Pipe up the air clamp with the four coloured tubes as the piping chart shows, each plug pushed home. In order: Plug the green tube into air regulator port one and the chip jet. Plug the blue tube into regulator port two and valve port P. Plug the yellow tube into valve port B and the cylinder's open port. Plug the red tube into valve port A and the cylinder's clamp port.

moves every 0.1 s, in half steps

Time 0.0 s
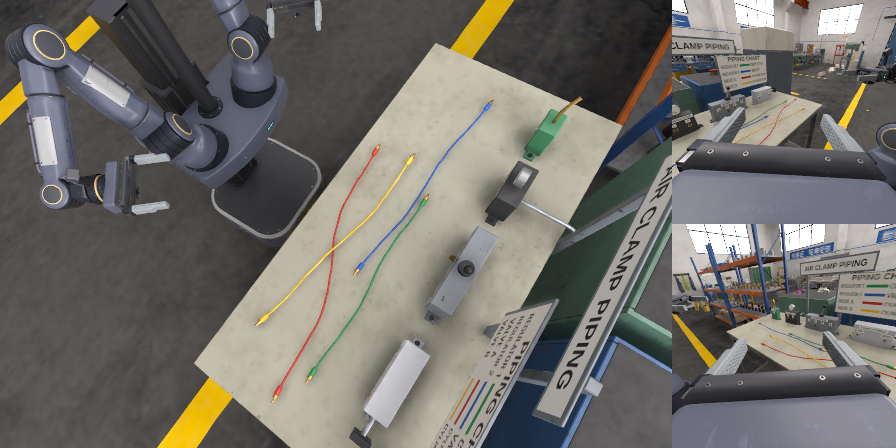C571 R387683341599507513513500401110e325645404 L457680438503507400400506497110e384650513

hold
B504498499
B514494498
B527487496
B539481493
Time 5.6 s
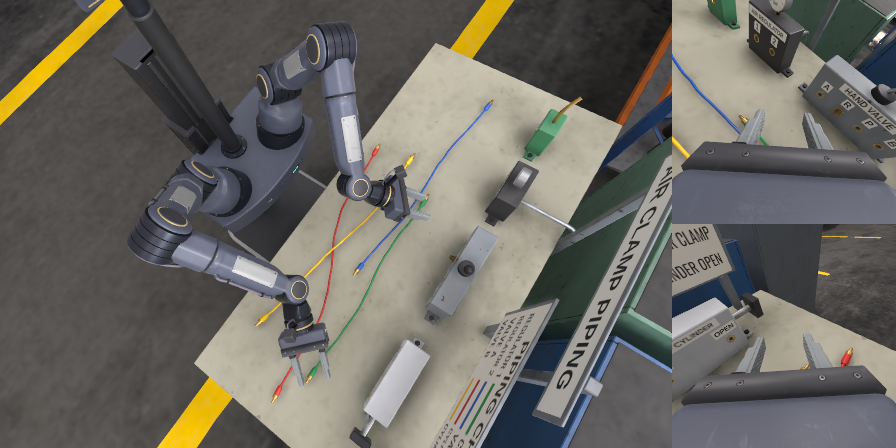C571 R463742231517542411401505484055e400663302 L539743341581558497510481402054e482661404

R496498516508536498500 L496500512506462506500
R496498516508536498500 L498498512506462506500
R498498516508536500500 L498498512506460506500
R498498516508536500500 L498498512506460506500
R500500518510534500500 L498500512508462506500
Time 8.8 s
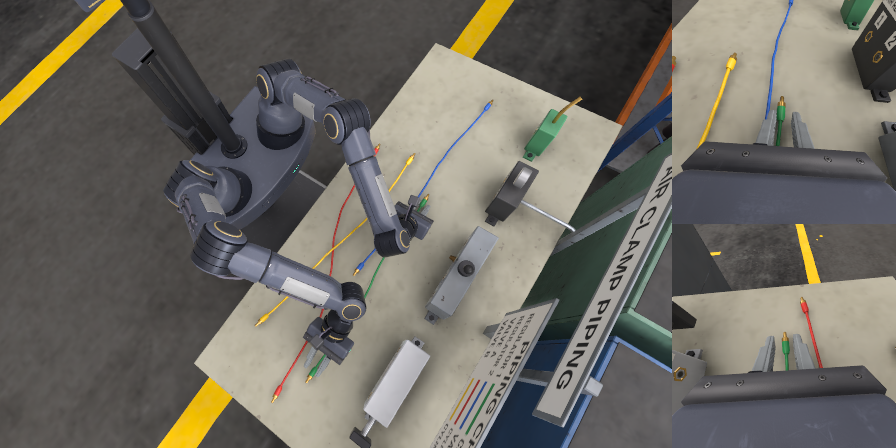C571 R459753237454561435418500558026e422680299 L539762350545562565582500443021e488692379

R492538494 L498518504
R496532498 L498510504
R496528498 L500506502
R498522500 L500502506
R498516500 L498500510
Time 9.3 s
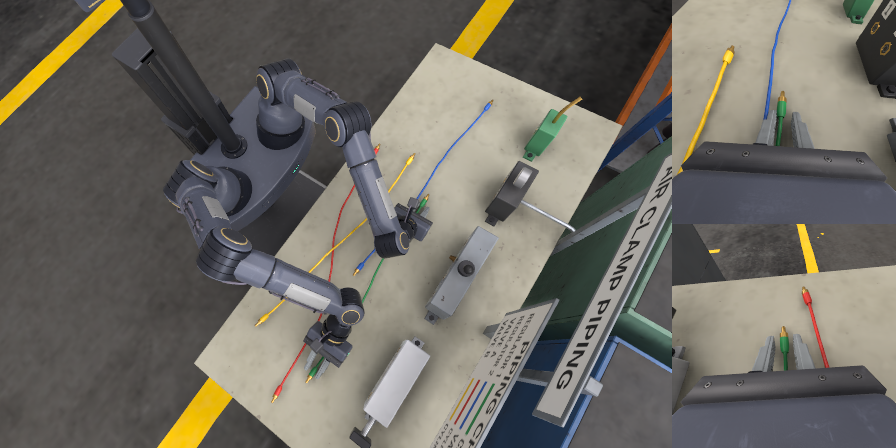C571 R458762235454561435418500558026e423684297 L539765350545562565582500443021e488693378

R500512502 L500500514
R498510502 L502500516
R498508504 L506500516
R500504504 L508500516
L506500514
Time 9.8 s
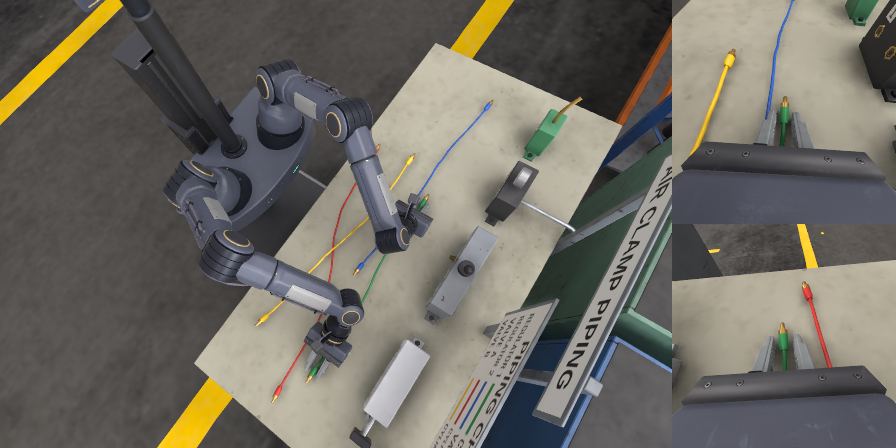C571 R458765235454561435418500558025e424685297 L540765353545562564582500443021e489692380

hold
hold
R500502504500500500475 L500500502500500500478
hold
hold
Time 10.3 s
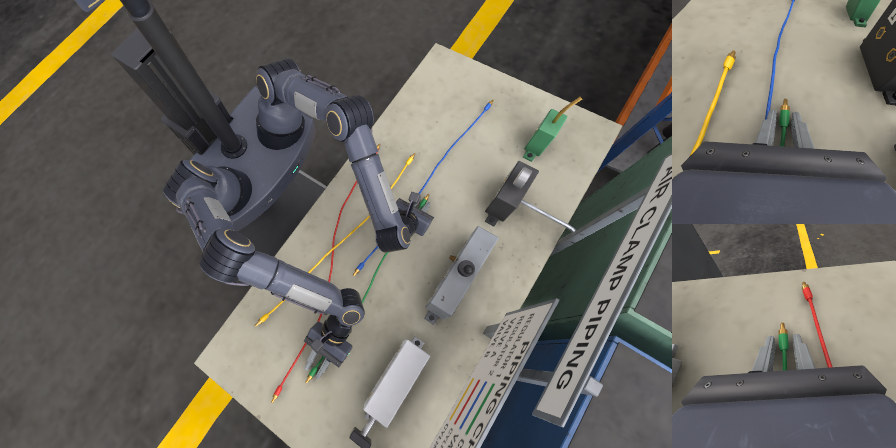C571 R458765235454560435418500558025e424686297 L540765354545562565582500443020e489691381

hold
hold
R500502502
hold
hold
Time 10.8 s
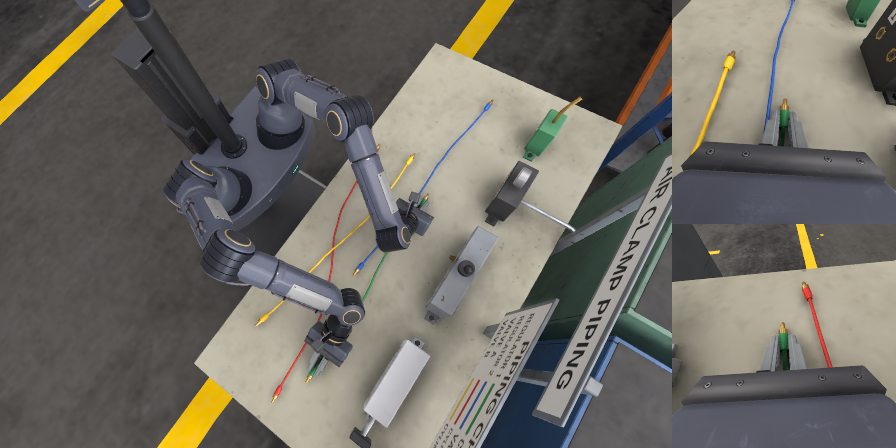C571 R458765235454560435418500558012e424686297 L540765354545562565582500443012e489691381

R502486504 L500484502500504500500
R502470506 L502470500498510502500
R504460508 L502462498496520502500
R504462512500498500500 L502464498494530504500
R508464512498494502500 L502466498494536506500
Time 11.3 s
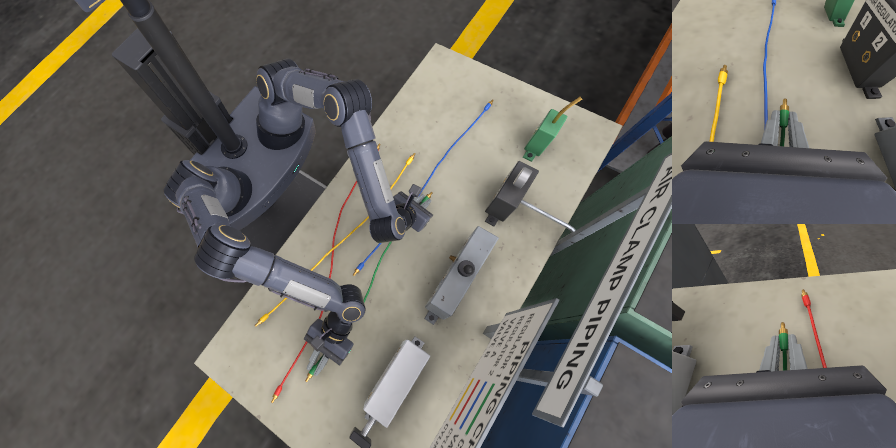C571 R459758237455561434418500557012e423682298 L541758353553565554571500430012e489683385

R510464514498488502500 L502468496494536506500
R512466518496484502500 L502468496494538506500
R514464520496482502500 L502468496496538506500
R518466522496480502500 L502468498496538506500
R520466524496478502500 L502468496496538504500
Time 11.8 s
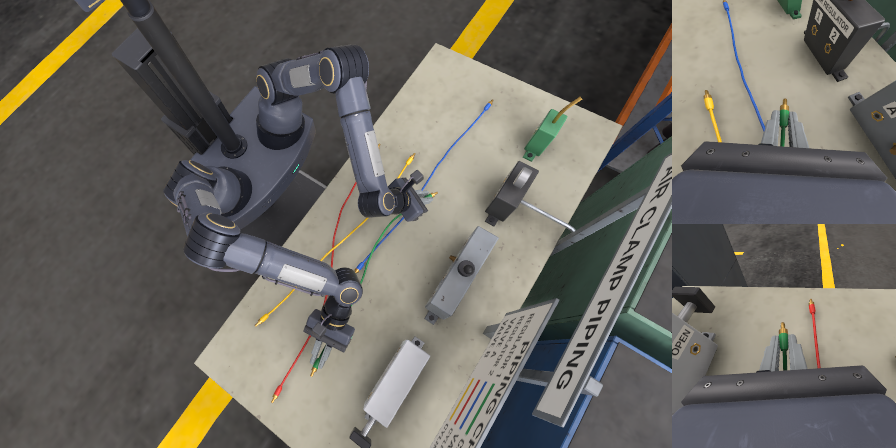C571 R464749241465557426410500543012e420674302 L542750351565570531543500410012e488669398

R522466530496478502500 L502468498498538504500
R524464532496478502500 L500466496500538502500
R528464536494474502500 L500466496500538502500
R530466540494472500500 L500468498500538500500
R534466546494470500500 L500468498500538498500
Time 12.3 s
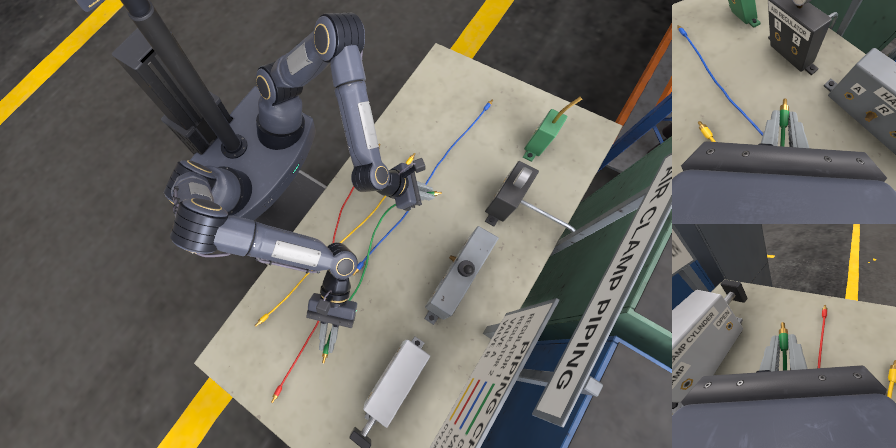C571 R471740251483553417402500520012e416667307 L542741350570571506509500400012e486660411

R538464550496470500500 L500466498500540498500
R540466554496468500500 L500466498498538496500
R544466558496464500500 L498464496498538496500
R548468564498462500500 L498466496498538494500
R548468566500462500500 L498466498498536494500
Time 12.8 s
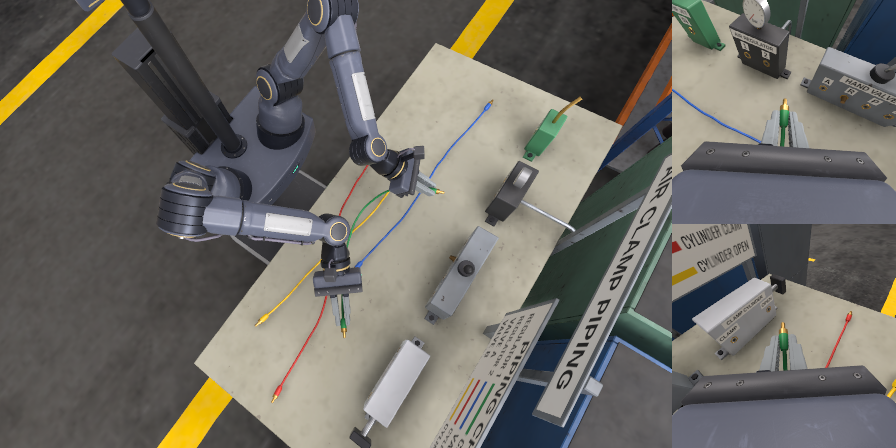C571 R483731266510551414401500489012e412659313 L542733349571568480474500404012e483654425

R550470568500460500500 L498470498498534494500
R548472568500460500500 L496470498498532494500
R548474570502462500500 L496472498498530492500
R548476572504462500500 L498474500496528494500
R548478572506460502500 L498476500496526496500
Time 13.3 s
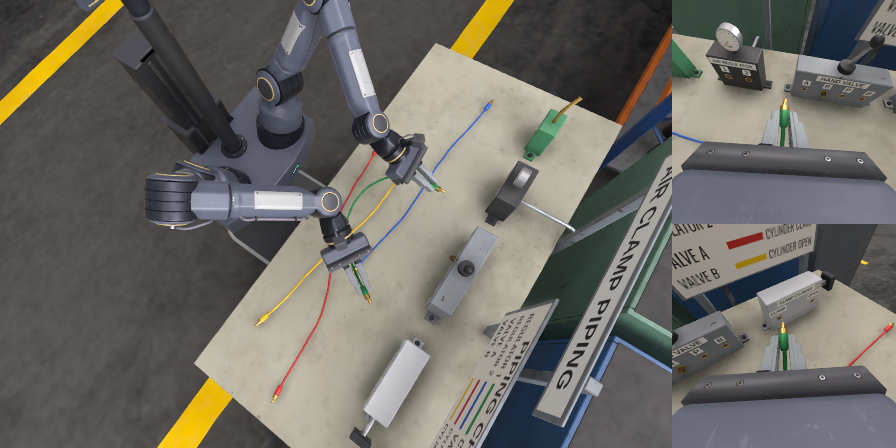C571 R496725284539552424411500455012e407655317 L542726348566563460448500415012e480651436

R548480572506460504500 L498476500498520496500
R546482572506462504500 L496478502498512496500
R546482572506462504500 L496480502
R546484572506462504500 L498482504500500500500
R544484570506464504500 L498484504
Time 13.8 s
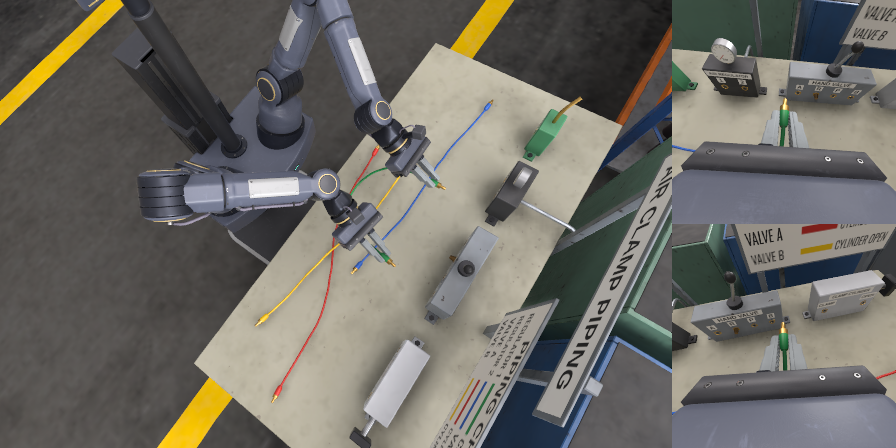C571 R509720303560558444432500427012e405653318 L541720349564562454442500419012e478649441

R532488554506472504500 L498488504
R520492538504480504500 L498492504
R510496518
R502498506
hold
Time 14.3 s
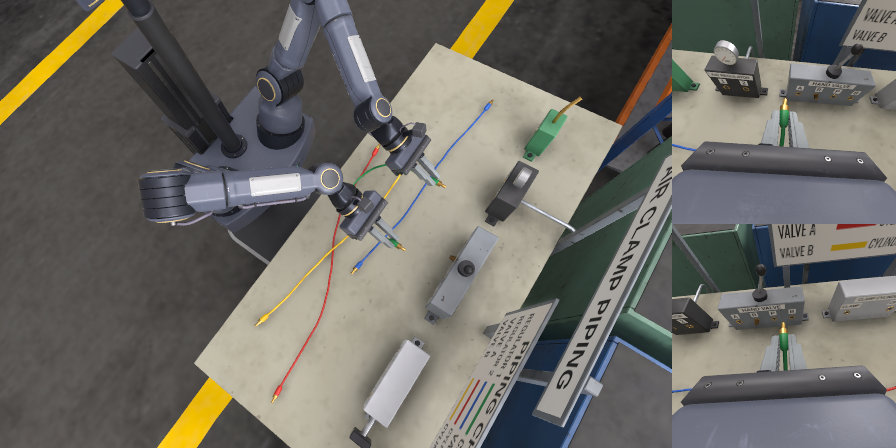C571 R514719310565560453441500419011e406653318 L541719349564562454442500419012e477649441

hold
hold
hold
L498496500
R496500500
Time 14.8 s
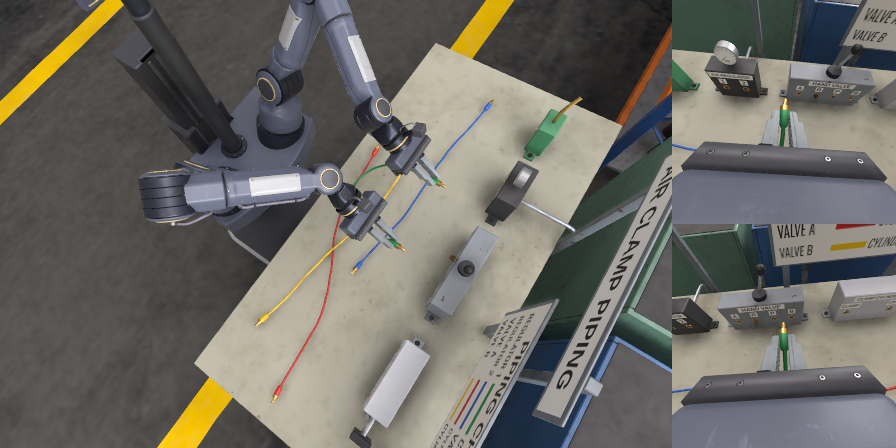C571 R513719310564560453441500419011e406653318 L541719349564562454442500419012e477649441

hold
hold
hold
B500502500
B500509500
B500520500
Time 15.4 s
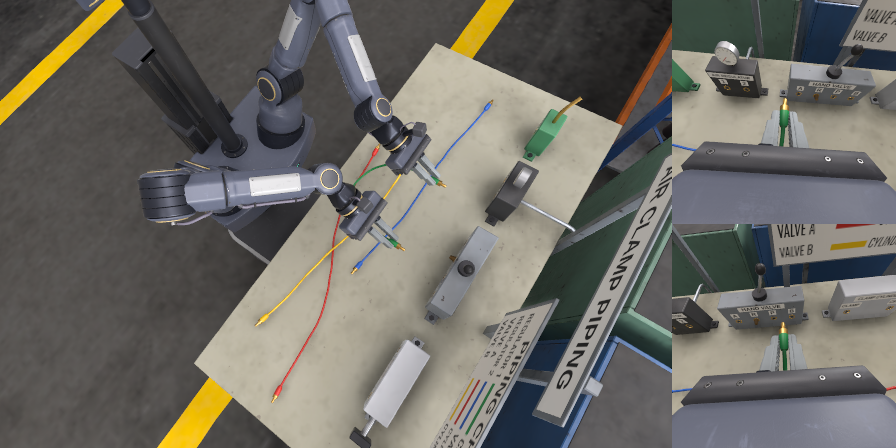C571 R514719310565560453441500419012e406653319 L542719350564562454442500419012e478649443

L500500504 B500531500
B499540500
B499549500
B500555500
B500562500
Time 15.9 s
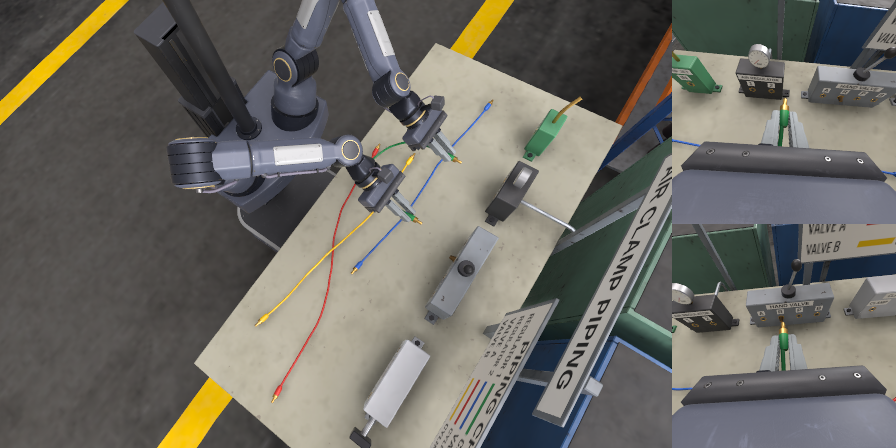C571 R527719328565560453441500419012e419653337 L555719368564562454442500419012e491649461

B500566500
B499569500
B499570500
B499568500
B500566500
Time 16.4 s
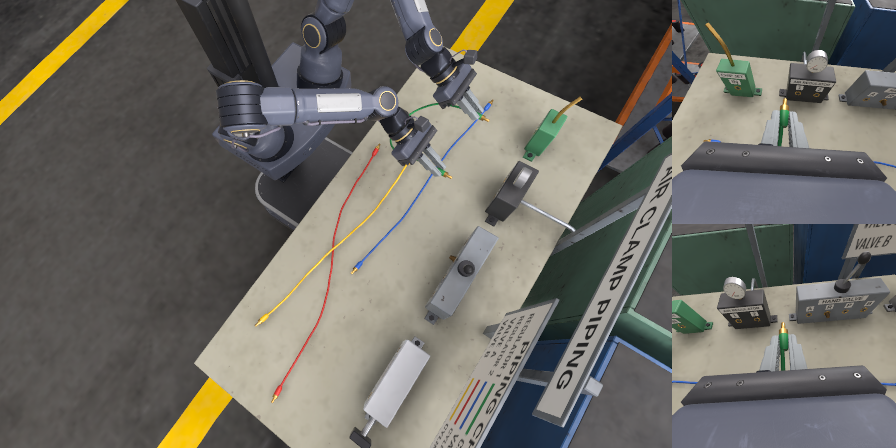C571 R548719358564560453441500419012e440653367 L576719398564562454442500419012e512649490

B500561500
B499555500
B499548501
B500541501
B500532500
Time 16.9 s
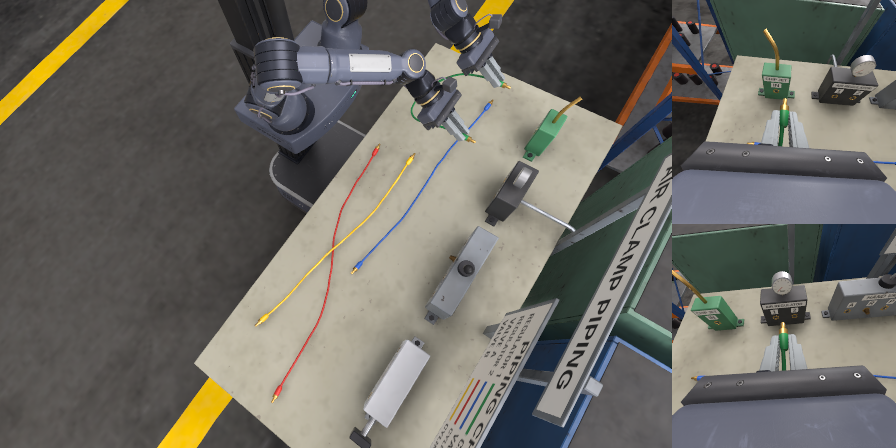C571 R564719382564560453441500419012e456653390 L592719421564562454442500419012e528649513

B500522499
B500510500
hold
hold
hold
